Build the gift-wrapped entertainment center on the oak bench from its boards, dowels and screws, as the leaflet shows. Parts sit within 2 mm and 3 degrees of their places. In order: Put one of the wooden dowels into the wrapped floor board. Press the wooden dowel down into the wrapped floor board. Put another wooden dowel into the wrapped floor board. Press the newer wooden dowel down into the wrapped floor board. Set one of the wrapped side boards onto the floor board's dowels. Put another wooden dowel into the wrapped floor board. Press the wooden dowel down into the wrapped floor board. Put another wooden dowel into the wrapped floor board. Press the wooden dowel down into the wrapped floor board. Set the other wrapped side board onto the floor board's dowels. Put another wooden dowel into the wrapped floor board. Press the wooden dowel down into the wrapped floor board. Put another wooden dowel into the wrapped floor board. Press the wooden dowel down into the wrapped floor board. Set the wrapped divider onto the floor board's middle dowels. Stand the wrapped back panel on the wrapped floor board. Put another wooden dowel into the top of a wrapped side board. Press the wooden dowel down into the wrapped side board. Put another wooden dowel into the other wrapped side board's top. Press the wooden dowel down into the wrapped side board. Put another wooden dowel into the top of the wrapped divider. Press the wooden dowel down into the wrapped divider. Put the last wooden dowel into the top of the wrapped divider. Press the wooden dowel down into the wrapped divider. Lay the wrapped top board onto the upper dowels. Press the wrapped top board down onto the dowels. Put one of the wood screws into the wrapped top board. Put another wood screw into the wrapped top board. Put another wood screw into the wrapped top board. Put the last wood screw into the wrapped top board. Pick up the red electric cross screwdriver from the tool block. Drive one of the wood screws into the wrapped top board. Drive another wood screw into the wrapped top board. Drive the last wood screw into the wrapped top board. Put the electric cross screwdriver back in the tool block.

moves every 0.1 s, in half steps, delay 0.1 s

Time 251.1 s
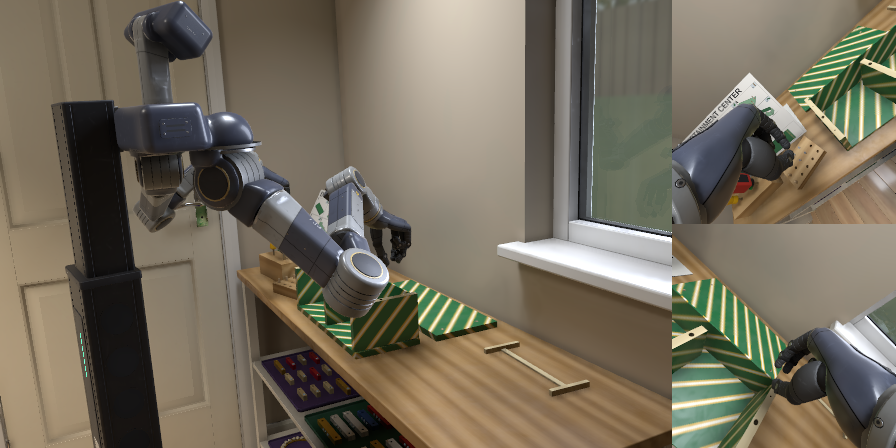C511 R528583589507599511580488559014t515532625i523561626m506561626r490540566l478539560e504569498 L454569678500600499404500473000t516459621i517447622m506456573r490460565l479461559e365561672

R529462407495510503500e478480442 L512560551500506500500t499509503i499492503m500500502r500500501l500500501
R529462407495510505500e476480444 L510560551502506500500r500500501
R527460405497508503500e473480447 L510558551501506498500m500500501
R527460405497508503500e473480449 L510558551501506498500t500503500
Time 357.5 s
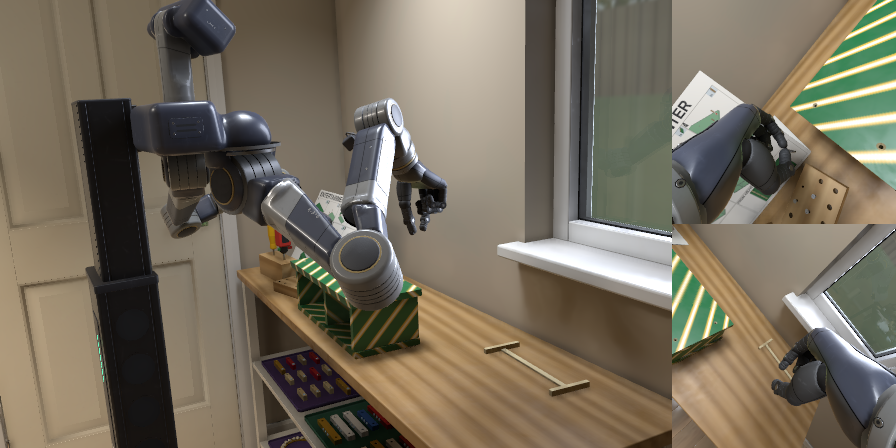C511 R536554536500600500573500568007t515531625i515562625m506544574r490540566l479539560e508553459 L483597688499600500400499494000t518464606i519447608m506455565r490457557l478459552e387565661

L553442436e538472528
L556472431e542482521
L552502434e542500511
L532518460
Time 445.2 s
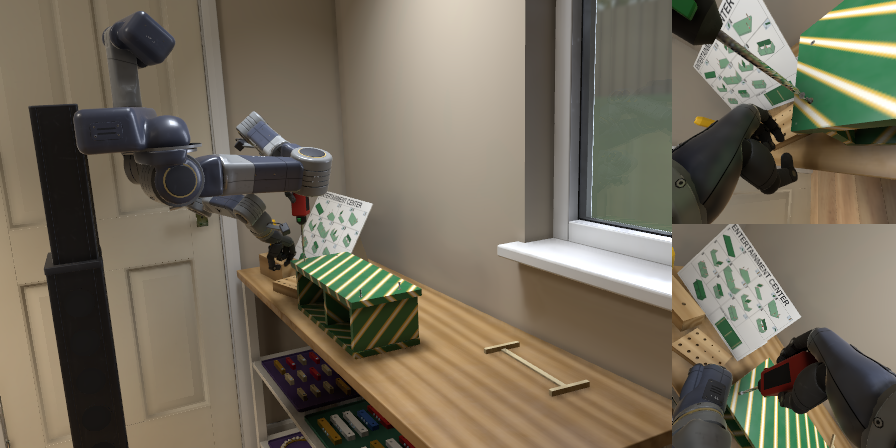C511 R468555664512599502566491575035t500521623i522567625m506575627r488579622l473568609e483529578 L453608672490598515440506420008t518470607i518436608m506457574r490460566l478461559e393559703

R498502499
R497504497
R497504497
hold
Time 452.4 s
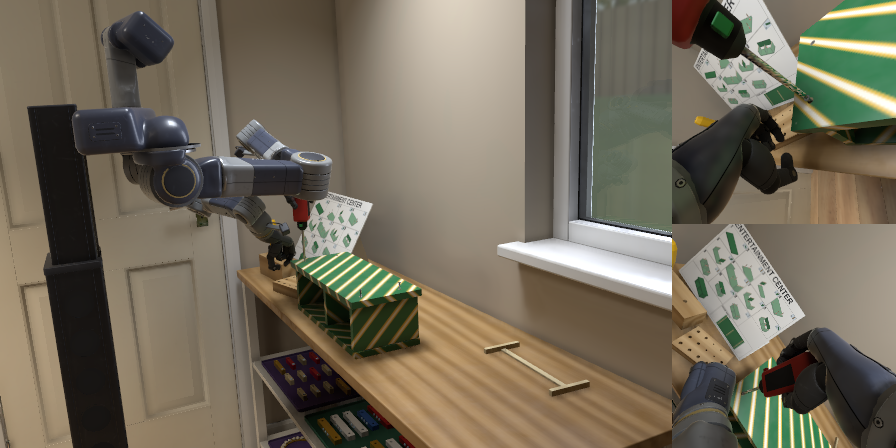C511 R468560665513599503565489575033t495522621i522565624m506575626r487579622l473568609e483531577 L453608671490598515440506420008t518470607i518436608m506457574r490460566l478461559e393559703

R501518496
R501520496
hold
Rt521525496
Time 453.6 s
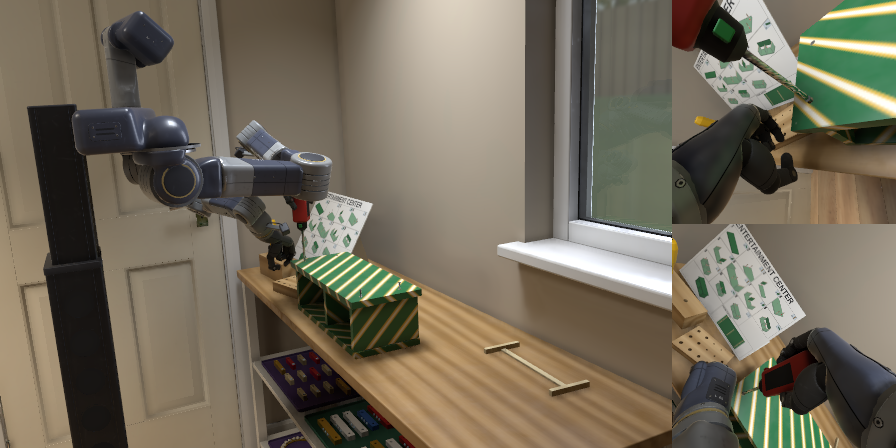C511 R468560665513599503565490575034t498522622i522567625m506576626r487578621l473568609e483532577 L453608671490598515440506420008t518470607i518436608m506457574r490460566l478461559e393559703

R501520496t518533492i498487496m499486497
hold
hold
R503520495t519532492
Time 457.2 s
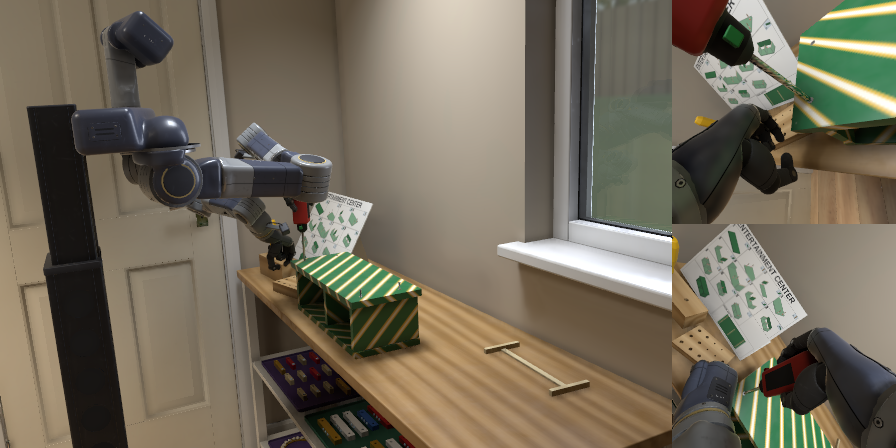C511 R468562665513599503564489576034t497522621i521566624m505576626r487578621l473568609e483533577 L453608671490598516440506420008t518470607i518436608m506457574r490460566l478461559e393559703

hold
hold
R503524493
R503526493499504502500
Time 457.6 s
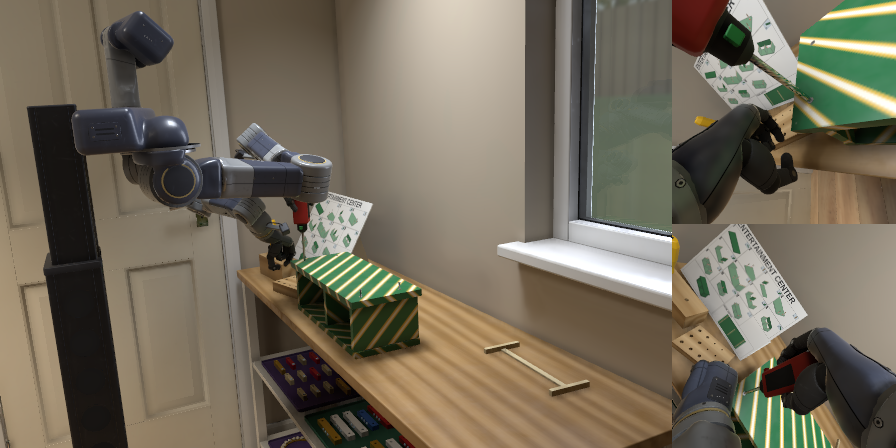C511 R468562665513599503564489576034t496522621i521565624m506576626r487578621l473568609e483533577 L453608671490598515440506420008t518470607i518436608m506457574r490460566l478461559e393559703

hold
R501526496
hold
R501528496
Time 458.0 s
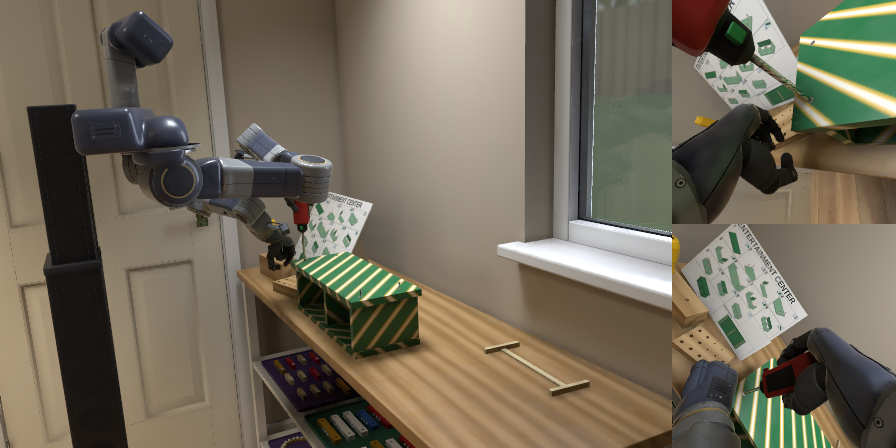C511 R468562665513599503564489576033t494521621i521565624m506575626r487578621l473568609e483533577 L453608671490598516440506420008t518470607i518436608m506457574r490460566l478461559e393559703

hold
Rt522527496i499493498m498488497r500497500
hold
Rt522526497
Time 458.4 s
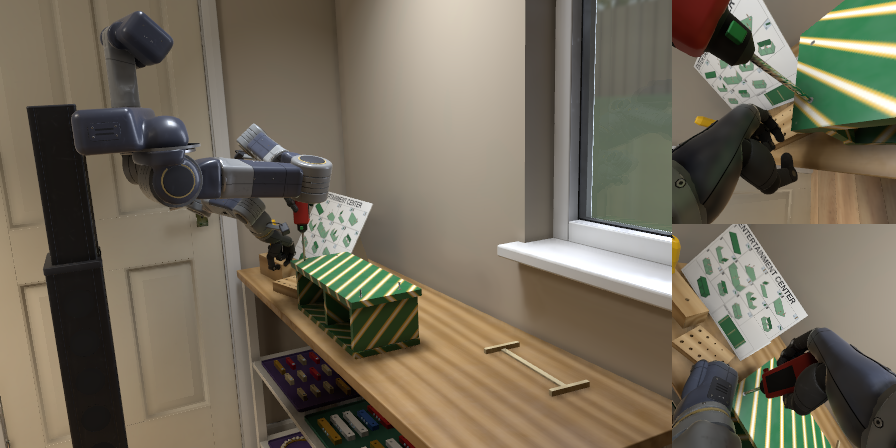C511 R468562665514599503564489576033t493521621i521564624m506575625r487578621l473568609e483533577 L453608671490598516440506420008t518470607i518436608m506457574r490460566l478461559e393559703

hold
hold
Rt522528496
hold
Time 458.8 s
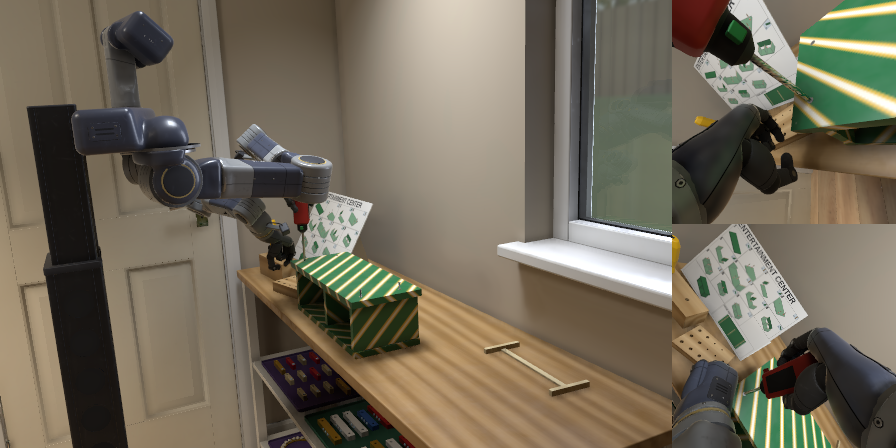C511 R468562665514599503564489576034t493520621i521563624m506575625r487578621l473568609e483533577 L453608671490598515440506420008t518470607i518436608m506457574r490460566l478461559e393559703

hold
Rt522530495i499493498r501497500
hold
hold
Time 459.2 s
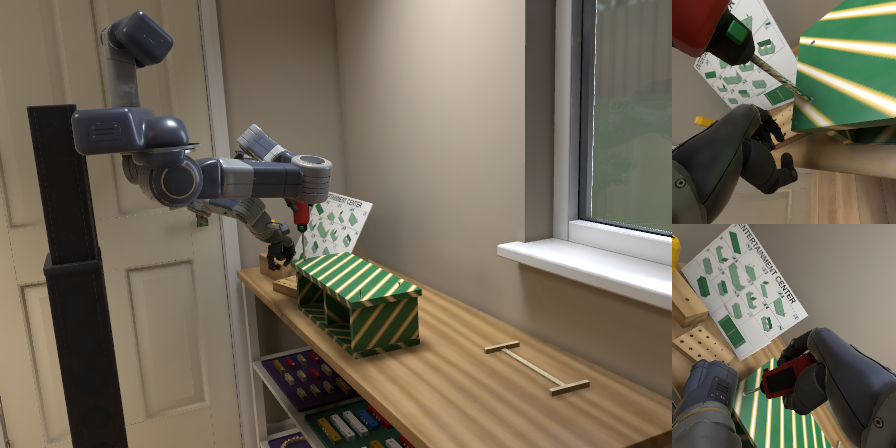C511 R468562665513599503564489576034t494520621i521564624m506575625r487578621l473568609e483533577 L453608671490598516440506420008t518470607i518436608m506457574r490460566l478461559e393559703

hold
hold
Rt522531494i500492498
hold
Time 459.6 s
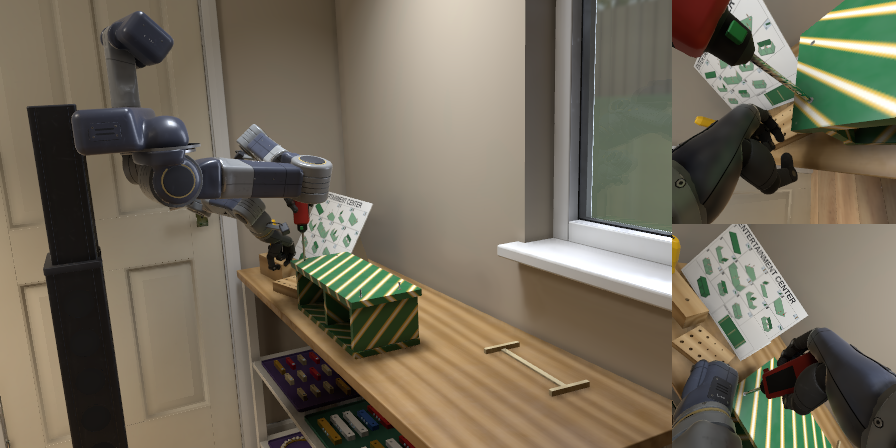C511 R468562665513599503564489576034t493520621i521563623m506575625r487578621l473568609e483533577 L453608671490598515440506420008t518470607i518436608m506457574r490460566l478461559e393559703

hold
Ri499492498
hold
R503514493
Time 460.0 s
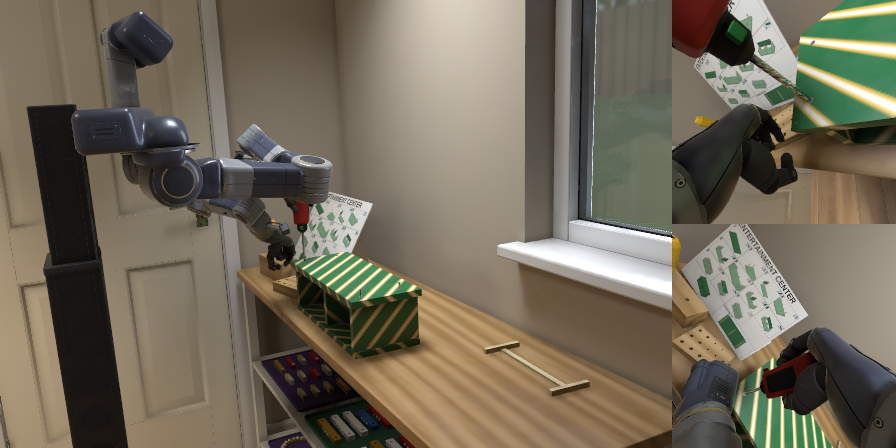C511 R468562665513599503564489576034t494521621i522563624m506575625r487578621l473568609e483533577 L453608671490598515440506420008t518470607i518436608m506457574r490460566l478461559e393559703

R503500493t521530495
R503490495
R499482496t515529494
R497472497t509528493i498487496m500488497r501498500e500484502
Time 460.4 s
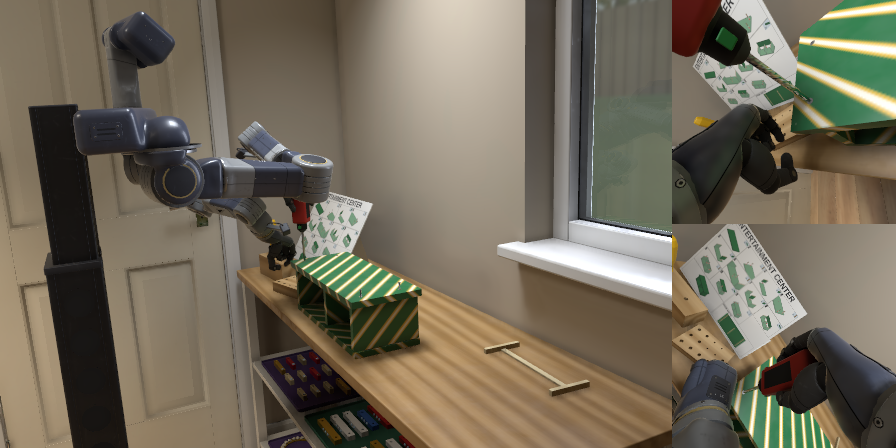C511 R469561664512599502565491575037t505521624i522569625m504576626r487576621l473568609e483533577 L454609672490598515440506420008t518470607i518436608m506457574r490460566l478461559e393559703

R499462496t503527493i498485496e500478502
R521450483502504500500t499526493e509478486 L507482503500510500500
R551442465502510501500t499526493e520476464 L522458513500524498500
R570440450503512503500t500525493i499487496m500490497e527478448 L537446510499532496500
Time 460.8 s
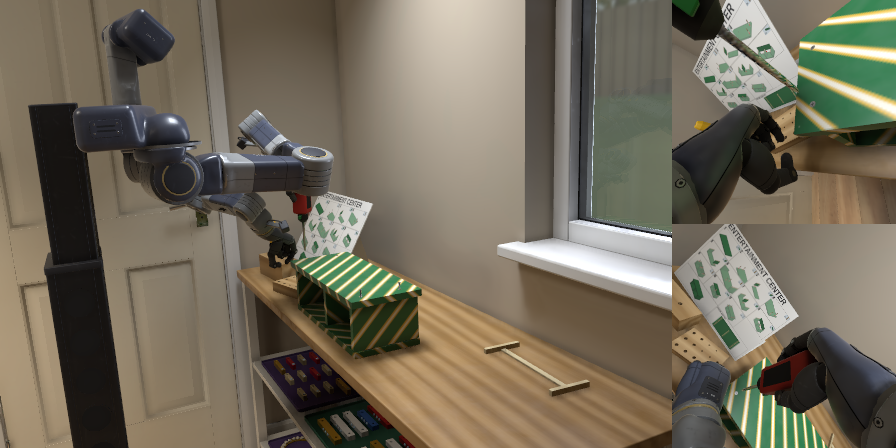C511 R472552662512599502567490574036t504520623i521568625m504575626r487577622l473568609e484529576 L455605673491598516436506424008t518470607i518436608m506457574r490460566l478461559e393556703

R572446440503512503500t502524494e526482445 L547446499497532497500
R568452432503510503500t504523495i500490497m500490498e524488439 L558450484495532495500
R565460427500508502500t504525494i500490497e522494435 L567458472495534495500
R562468422500508502500t504527494i500489497m501489498e519500432 L573464460495534495500
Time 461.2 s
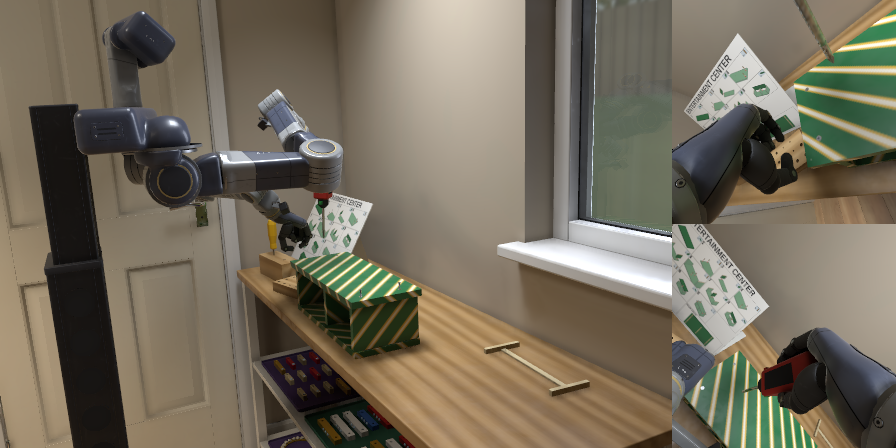C511 R488542649509600504573491567036t500520623i522567625m504575626r487578622l473568609e489525564 L467595672497599514419506442008t518470607i518436608m506457574r490460566l478461559e393548707

R559474420500506502500t504526494m501489497e517502426 L579470452493532496500
R557482419500504500500i499490497r501496499 L584476447492530494500
R551488420500504500500t505524495i499491498m500490497 L583482443492530494500
R546496423t506523495r501497499 L583488441490528494500e554496477
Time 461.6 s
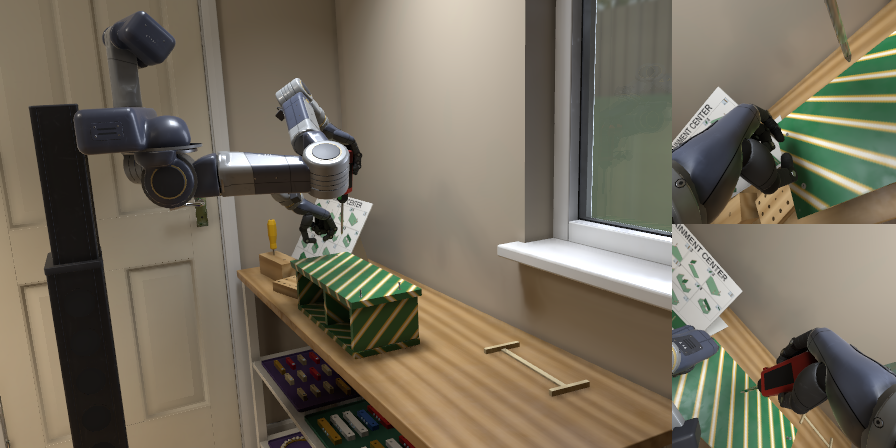C511 R501537632508600504576491564035t500520623i522566625m506575626r488578622l473568609e493525548 L485589661503600509408507463008t518470607i518436608m506457574r490460566l478461559e403545705

R542500426500502498500i499492498m499491498 L583492441490526494500e555496473
R541504429t506522496 L583498441490526492500e552502469
R539506431r501497500 L582504439490526492500e551506465
R535510432498500499500 L581510442490526492500e548512462
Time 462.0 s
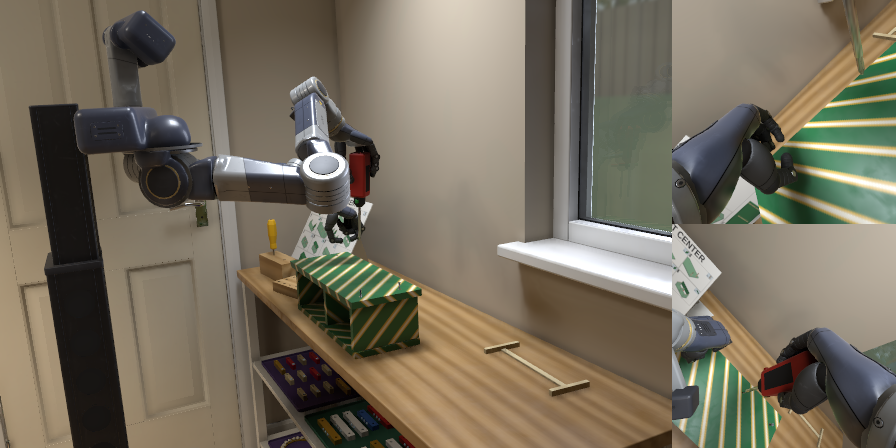C511 R511538616509600504577491563036t501520623i522567625m505575627r488578621l473568609e492530533 L504587648508600501402508482008t518470607i518436608m506457574r490460566l478461559e416544699

R534514434 L581514444490526492500e548514458
R533518439500498498500 L582520446487524491500e547510456
R531520441499496496500 L582524446487524491500
R530524444497496497500 L581530450487526491500
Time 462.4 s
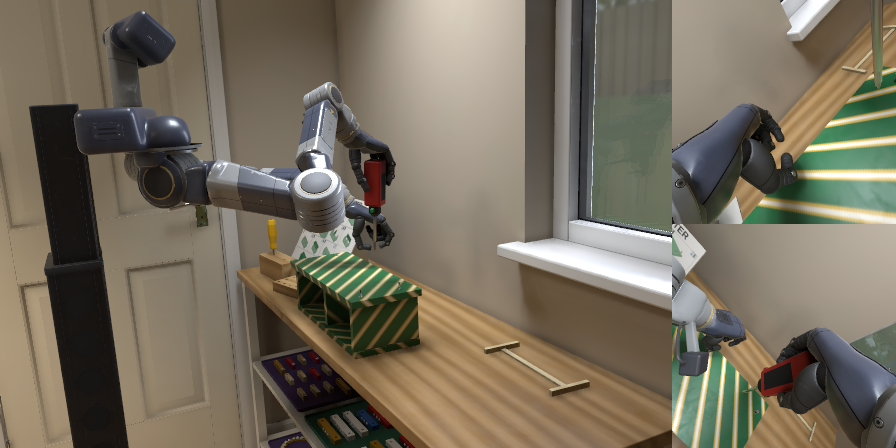C511 R519542602510599503576490564036t501520623i522567625m505575627r489579622l473568609e489536520 L523591635512599491401513501008t518470607i518436608m506457574r490460566l478461559e427545690

R528530446497496497500e477528454 L579536452487526489500
R526532453499494496500 L575540460487524489500
R522532462499494496500 L566542468487524489500
R516530472497496497500 L554538477489520490500
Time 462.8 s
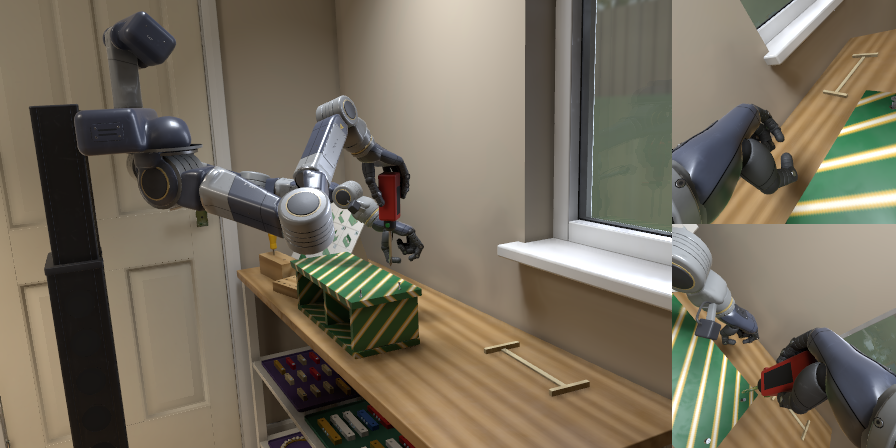C511 R526549590512599502573489567036t501520623i522567625m505575627r489579622l473568609e483543509 L541598624516596479404520519008t518470607i518436608m506457574r490460566l478461559e436549677

R507528486 L526524490494510493500
R500520498
R494508501 L495502503
hold
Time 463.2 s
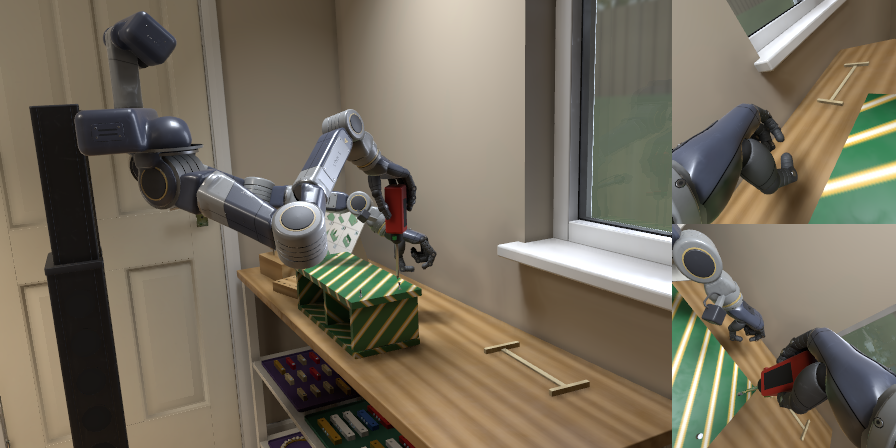C511 R528555587513599501572489568036t501520623i522567625m505575627r489579622l473568609e480548506 L547602621518595474406524524008t518470607i518436608m506457574r490460566l478461559e440553667

hold
hold
hold
hold
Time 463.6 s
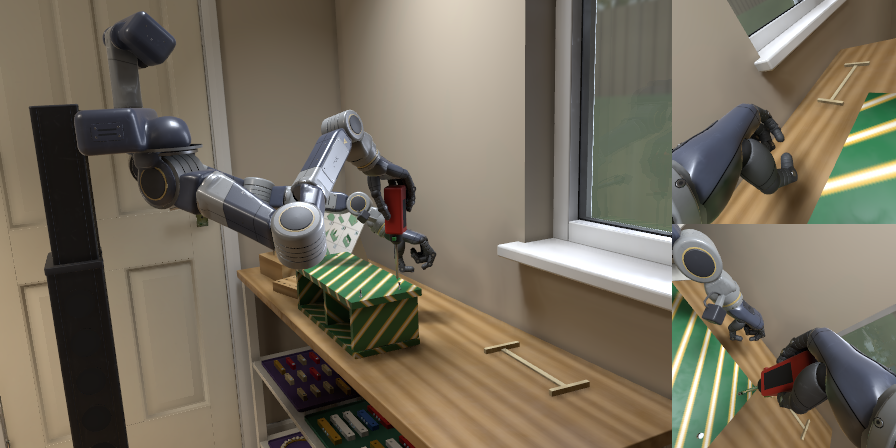C511 R528555587513599501572489568036t501520623i522567625m505575627r489579622l473568609e480549506 L547602621518595474406524524008t518470607i518436608m506457574r490460566l478461559e440553667

R495496505 L492498502
L491498504
hold
L496498501
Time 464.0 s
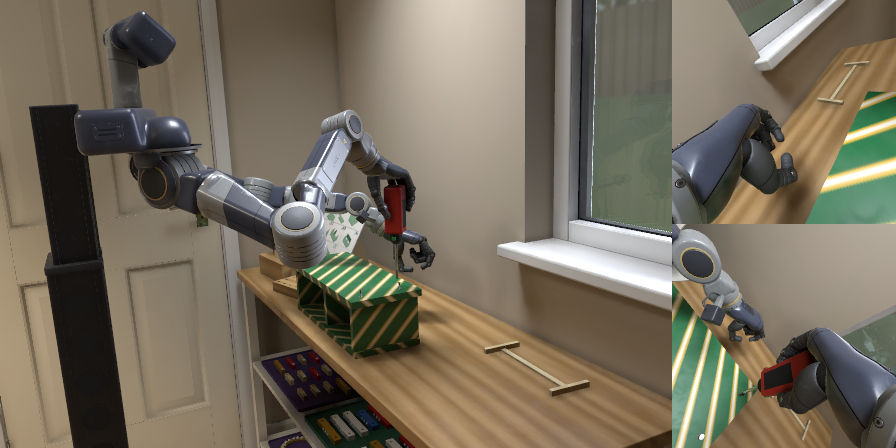C511 R527555588513599501572489568036t501520623i522567625m505575627r489579622l473568609e480548506 L546602622518595474406525524008t518470607i518436608m506457574r490460566l478461559e439554668

hold
hold
R500498498
R503500495
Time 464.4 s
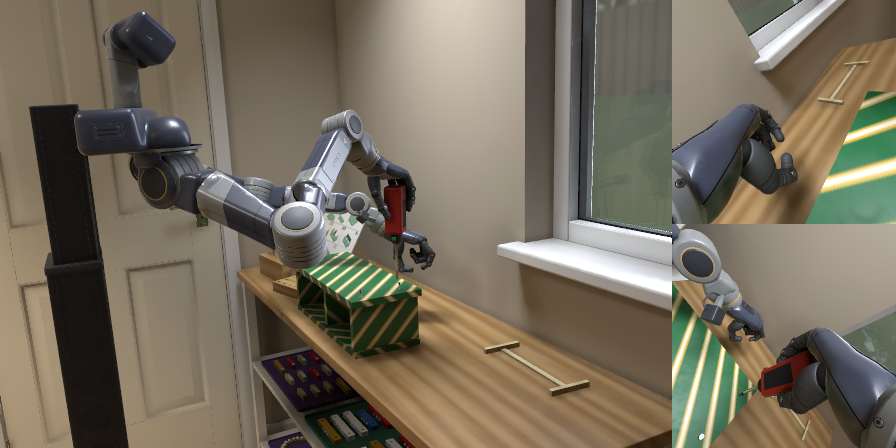C511 R528555588513599501572489568036t501520623i522567625m505575627r489579622l473568609e480548506 L547602622518595474406524524008t518470607i518436608m506457574r490460566l478461559e439554668

R503498495
R500496498
R498496500
hold
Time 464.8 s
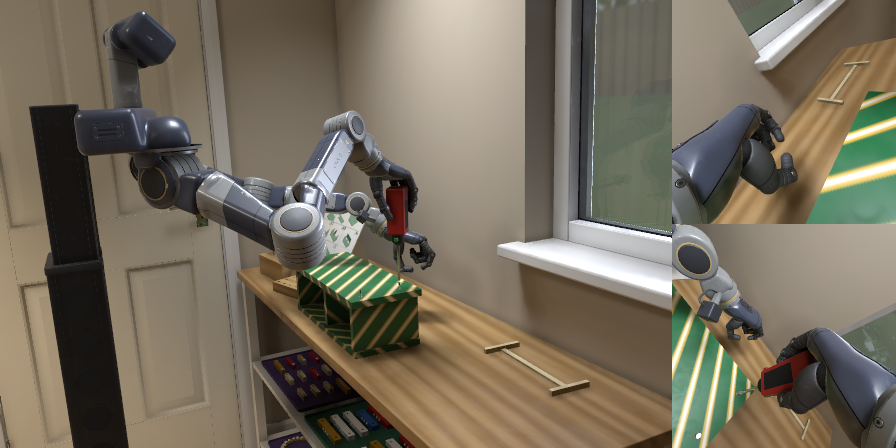C511 R529556587513599501572489568036t501520623i522567625m505575627r489579622l473568609e480549506 L547602622518595474406524524008t518470607i518436608m506457574r490460566l478461559e439554668

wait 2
R497500503
R497502503
R496502501
R496502501
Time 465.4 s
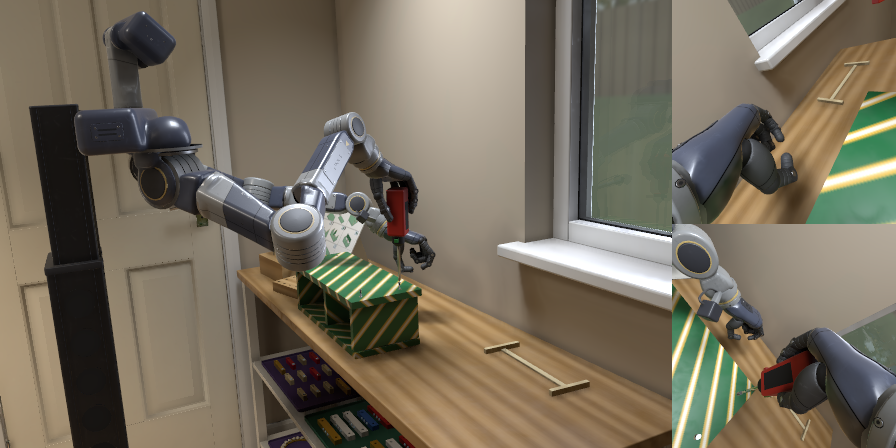C511 R529557587513599501572489568036t501520623i522567625m505575627r489579622l473568609e480549506 L547602622518595474406524524008t518470607i518436608m506457574r490460566l478461559e439554668

R496504501
hold
R496502501
hold
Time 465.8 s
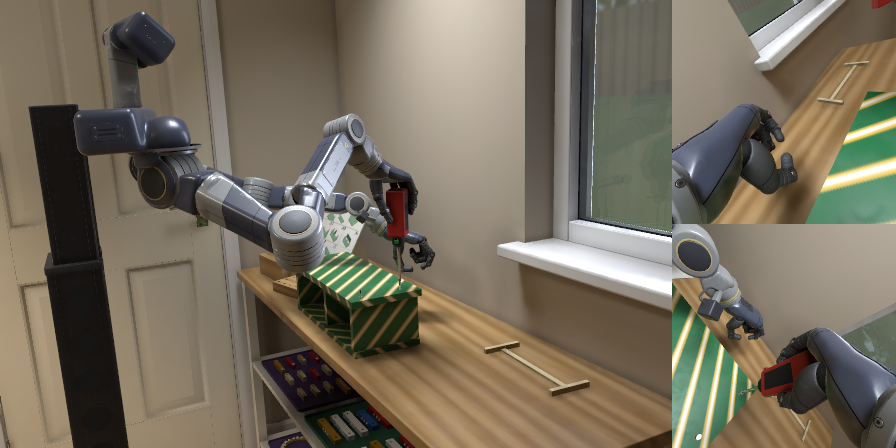C511 R529557587514599501572489568036t501520623i522567625m505575627r489579622l473568609e479550506 L546602622518595474406524524008t518470607i518436608m506457574r490460566l478461559e439554668

R498502500500498500500
hold
hold
hold
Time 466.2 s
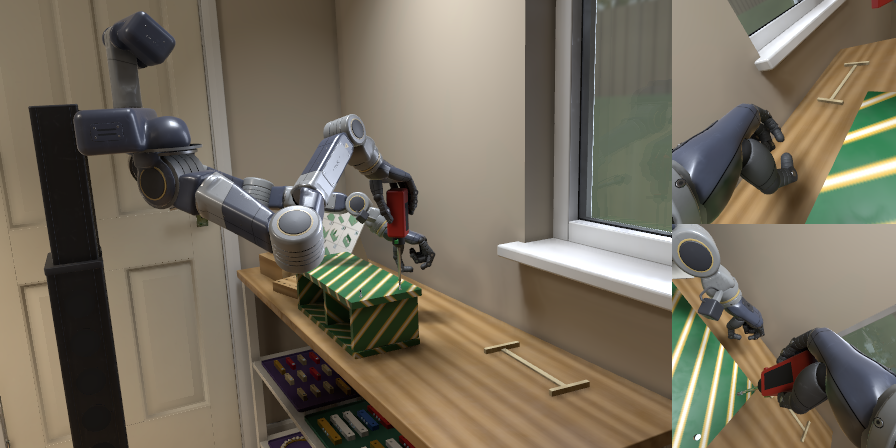C511 R529557587514599502572489569036t501520623i522567625m505575627r489579622l473568609e479550506 L546602622518595474406524524008t518470607i518436608m506457574r490460566l478461559e439554668

Rt505523495m500490497r500498500
hold
hold
hold
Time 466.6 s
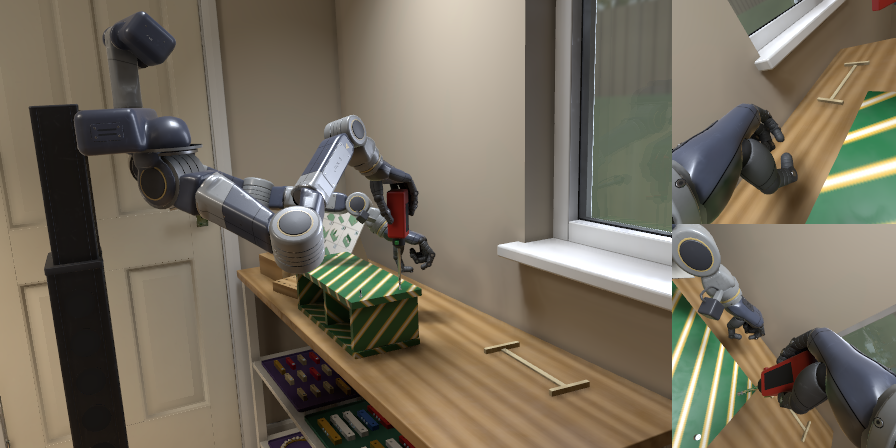C511 R529558587514599502572489569036t500520623i522567625m505575626r488579622l473568609e479550506 L547602622518595474406524524008t518470607i518436608m506457574r490460566l478461559e439554668

Rt505525494i499491497r501497500
hold
R496504501
R496508501t504527493i499489497m500489496
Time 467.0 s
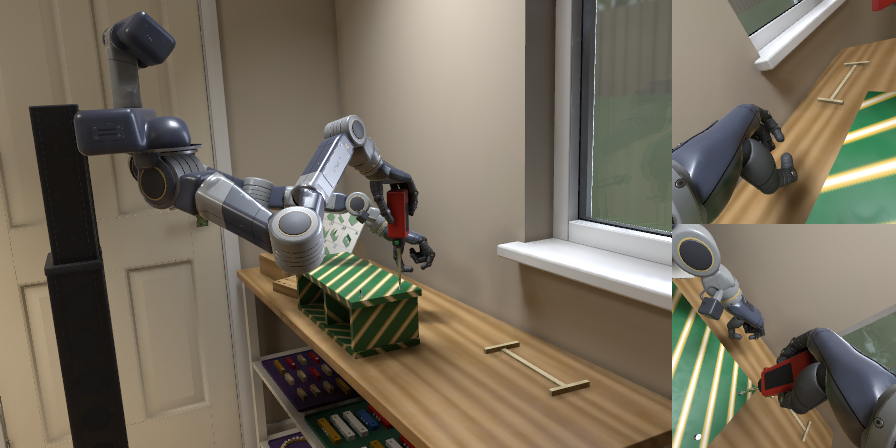C511 R529558587514599502572489569036t500520623i522567625m506575626r489579622l473568609e479550506 L546602622518595474406524524008t518470607i518436608m506457574r490460566l478461559e439554668

R496510501t504529493m500488497r500496499
R498512500t504531492i499488497m500488497
R500512500t506530492i499490497
R500512500t508528494i499492498r500496500
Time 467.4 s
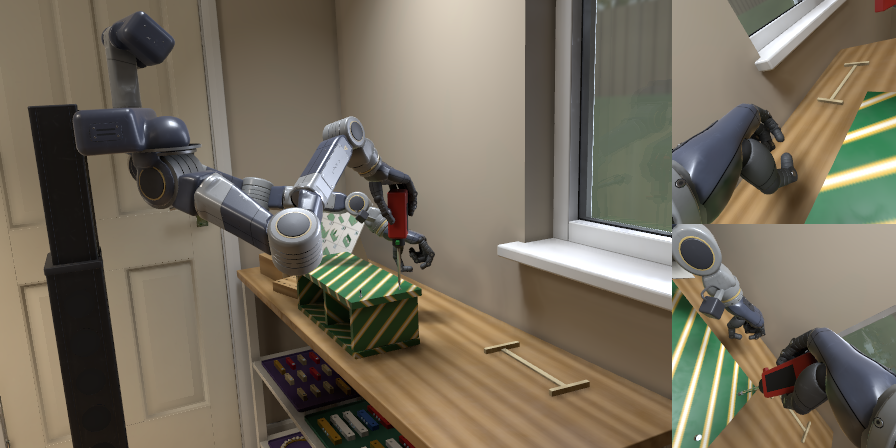C511 R528558587515599502572488569033t494521621i522564624m506575626r489580622l473568609e479551506 L546602622518595474406525524008t518470607i518436608m506457574r490460566l478461559e439554668

Rt510525495i499494498m499490497
R498512500t511524496i500495499
Rt511523497m499491498
Rt510524496
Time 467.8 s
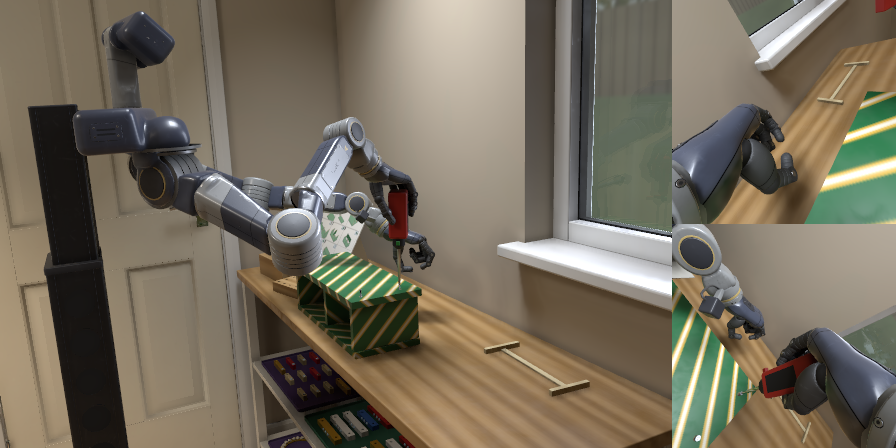C511 R529559587515599502571488569034t494520621i522564624m506574625r489579622l473568609e479551506 L546602622518595474406525524008t518470607i518436608m506457574r490460566l478461559e439554668

R498512500 L498498500
Ri499495499
R498512500
hold
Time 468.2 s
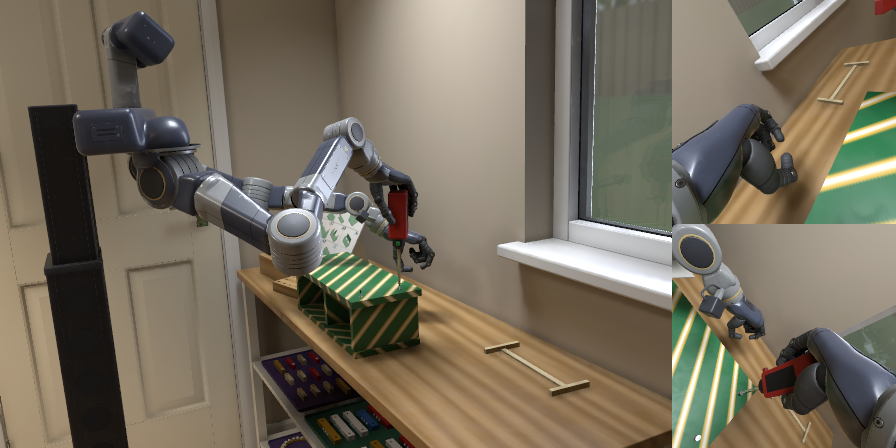C511 R529559587515599502571488569034t495520621i522564624m506575625r489579622l473568609e479551506 L546602622518595474406524524008t518470607i518436608m506457574r490460566l478461559e439554668

R498514499t510523496
hold
hold
Rt509524496
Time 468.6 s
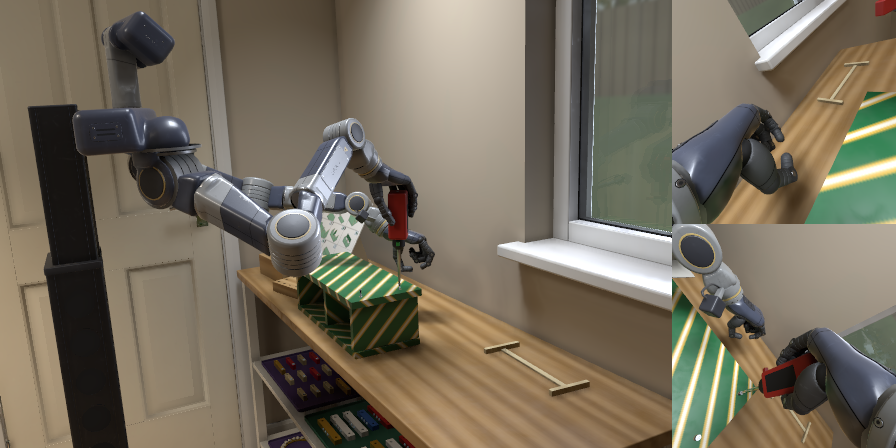C511 R529559587515599502571488569034t495520621i522564624m506575625r489579622l473568609e478552506 L546602622518595474406525524008t518470607i518436608m506457574r490460566l478461559e439554668

R498514500t509526495i499493498m499490498
hold
Ri499494498
R498514500
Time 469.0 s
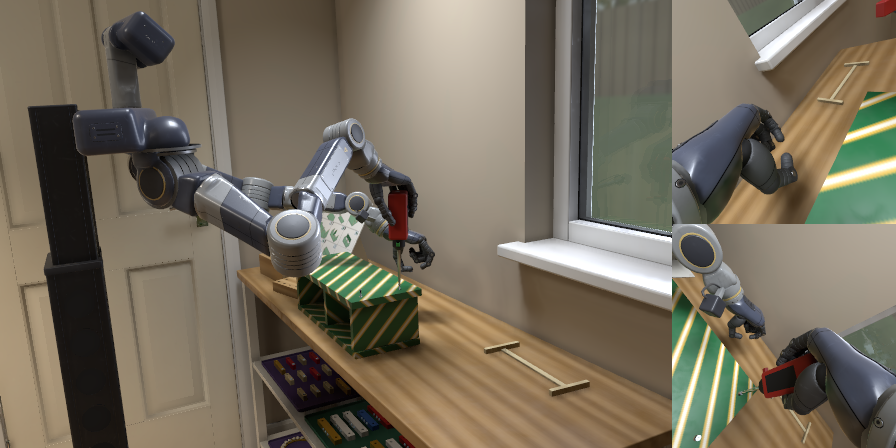C511 R529559587515599502571488569034t494520621i522564624m506574625r489579622l473568609e478552506 L546602622518595474406525524008t518470607i518436608m506457574r490460566l478461559e439554668

Re497502497
Rt510527495i499494498
hold
R498514500
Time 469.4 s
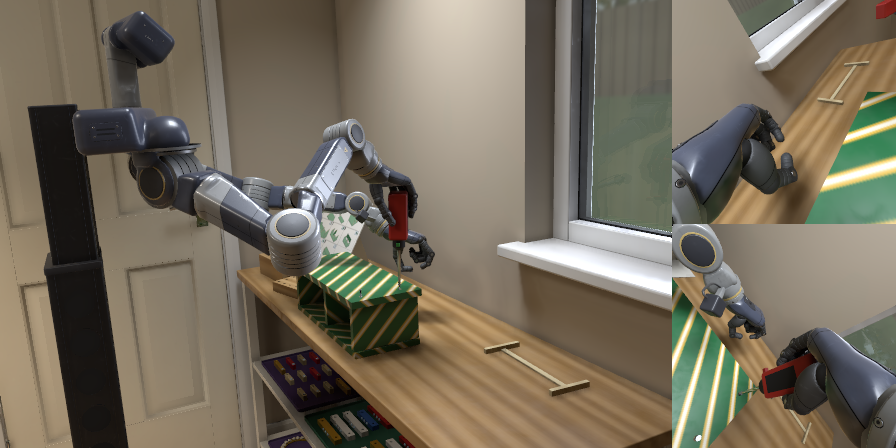C511 R529559587515599502571488569033t493520621i522564624m506574625r489579622l473568609e478551505 L546602622518595474406525524008t518470607i518436608m506457574r490460566l478461559e439553668

hold
R498514499
hold
Rt511526496
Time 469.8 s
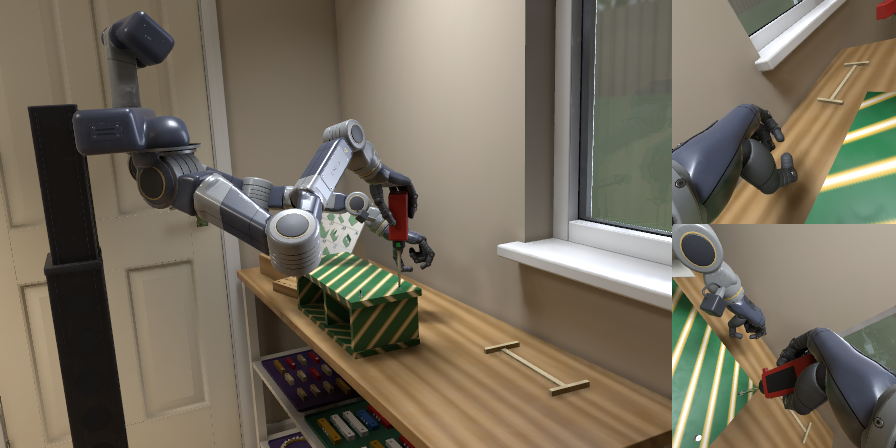C511 R529560587515599502571488569033t493520621i522563624m506574625r489580622l473568609e478552505 L546602622518595474406525524008t518470607i518436608m506457574r490460566l478461559e439554668

R498514500
hold
R498514500t511525496i500495499
hold
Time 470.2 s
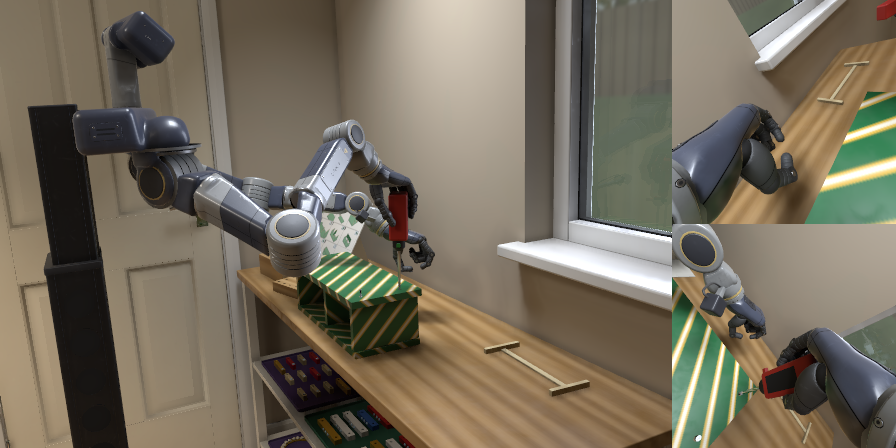C511 R529560587515599502571488569033t493520621i522563624m506574625r489579622l473568609e478552505 L546602622518595474406525524008t518470607i518436608m506457574r490460566l478461559e439554668

R498516499
Rt512524497i499496499
hold
hold
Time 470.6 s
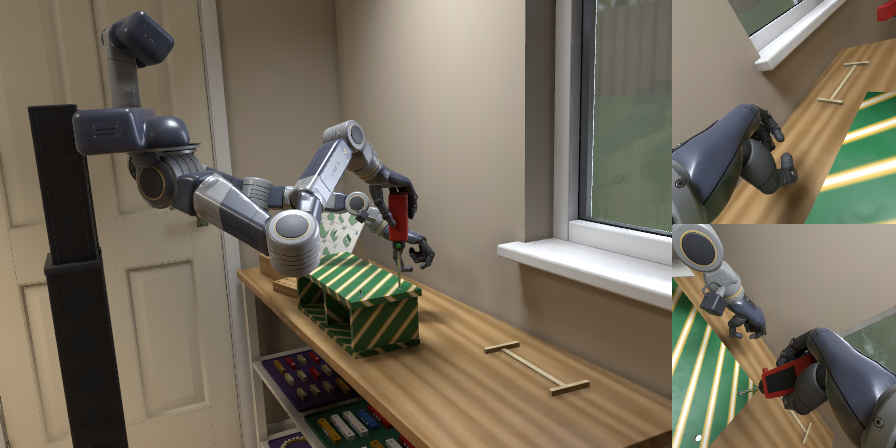C511 R529560587515599502571488569033t493520621i522563624m506574625r489579622l473568609e478552505 L546602622518595474406525524008t518470607i518436608m506457574r490460566l478461559e439553668

R498516500t513524497r500497500
Rm499491498
Ri500496499
R500516500
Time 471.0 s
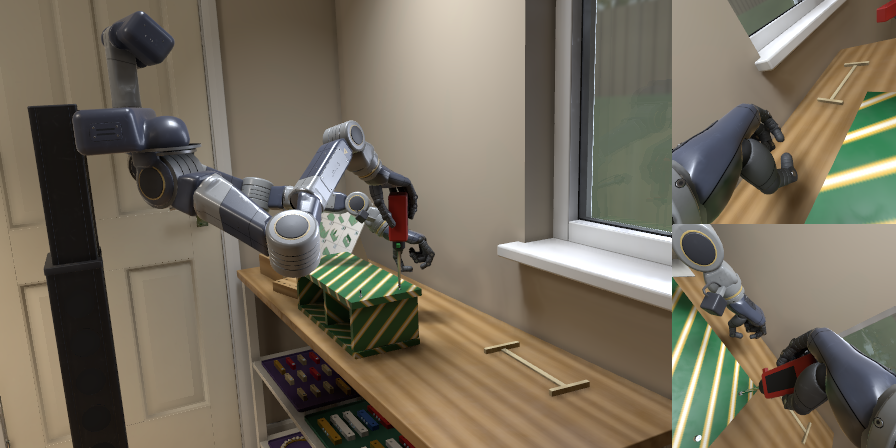C511 R529560587515599502571488569034t493520621i522563624m506574625r488579622l473568609e478552505 L546602622518595474406525524008t518470607i518436608m506457574r490460566l478461559e439554668

hold
R498516500
hold
hold
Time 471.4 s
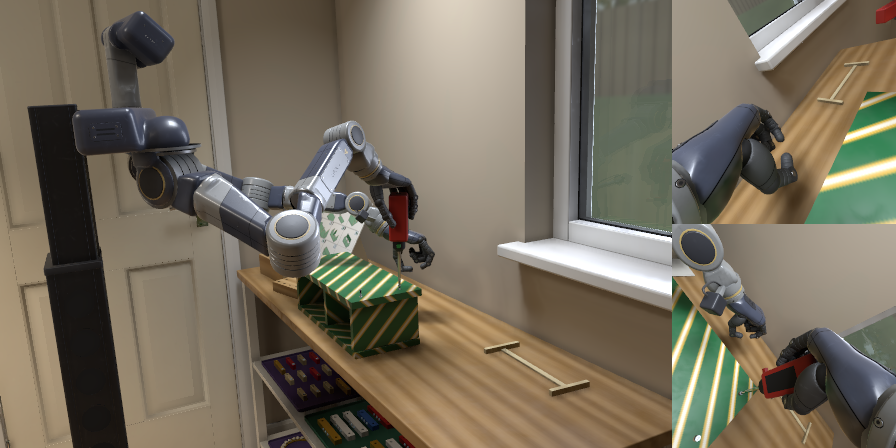C511 R529560587515599502571488569034t494520621i522563624m506574625r488579622l473568609e478552505 L546602622518595474406525524008t518470607i518436608m506457574r490460566l478461559e439554668

hold
R498516500
Rt514525497
hold
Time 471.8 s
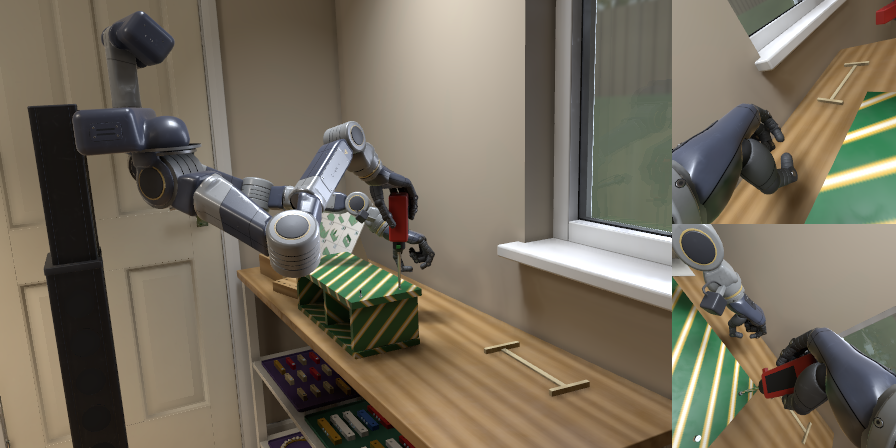C511 R529560587515599502571488569034t494520621i522563624m506574625r488579622l473568609e478552505 L546602622518595474406525524008t518470607i518436608m506457574r490460566l478461559e439554668

R498516499
R498518499
hold
hold
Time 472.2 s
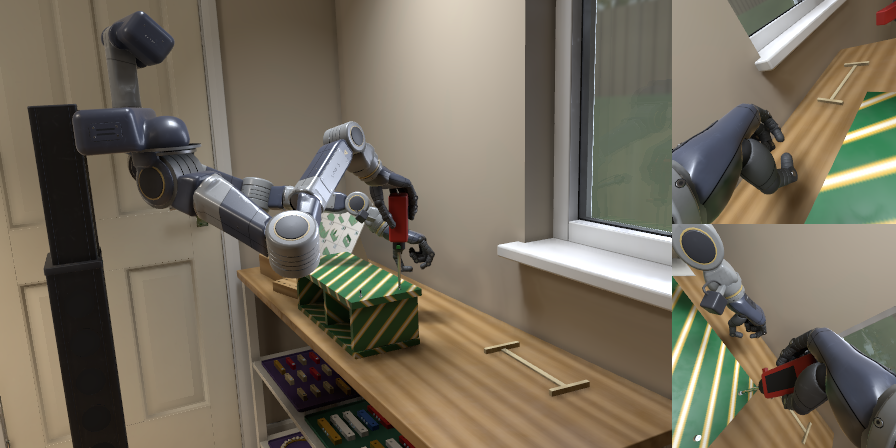C511 R529561587515599502571488569034t494520621i522563624m506574625r488579622l473568609e478552505 L546602622518595474406525524008t518470607i518436608m506457574r490460566l478461559e439553668

hold
hold
R498518500
hold
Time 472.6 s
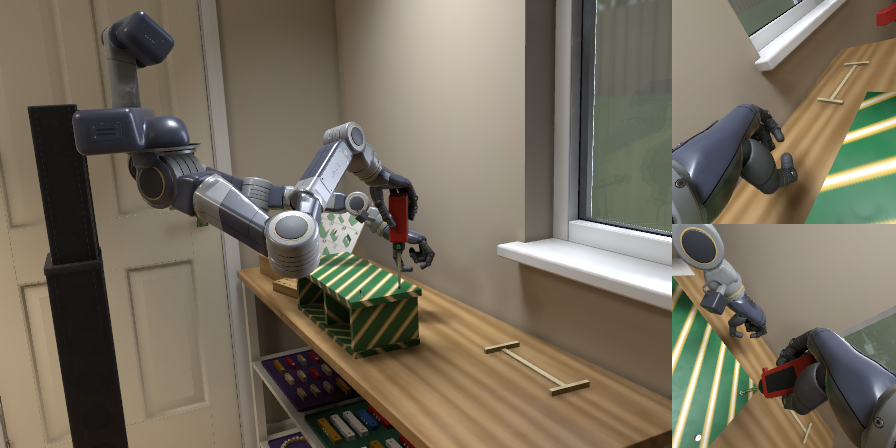C511 R529561587515599502571488569034t494520621i522563624m506574625r488579622l473568609e478552505 L546602622518595474406525524008t518470607i518436608m506457574r490460566l478461559e439554668

hold
R498518500
hold
hold
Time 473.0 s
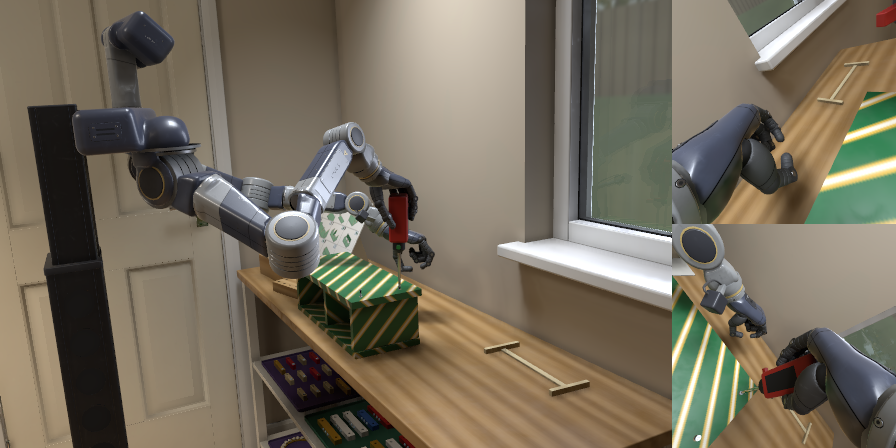C511 R529561587515599502571488569034t494520621i522563624m506574625r488579622l473568609e478552505 L546602622518595474406525524008t518470607i518436608m506457574r490460566l478461559e439554668

Rt515525497r499497500
hold
hold
R498518500
